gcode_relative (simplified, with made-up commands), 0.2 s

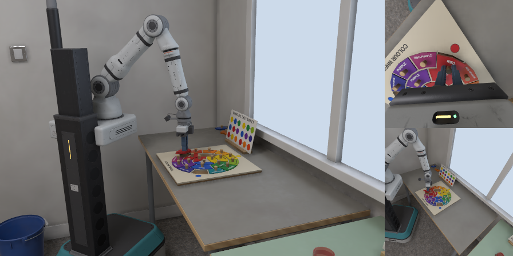R 138 -403 53, 0 1 -100, 98 21 0, 13. Base. Camera -1224 -1162 575, 85 45 -26, 46 -89 -2

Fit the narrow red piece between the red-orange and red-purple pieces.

G91 G1 X-0.9 Y0.0 Z-7.4 A0.1 B-0.3 C-0.2 S0.3
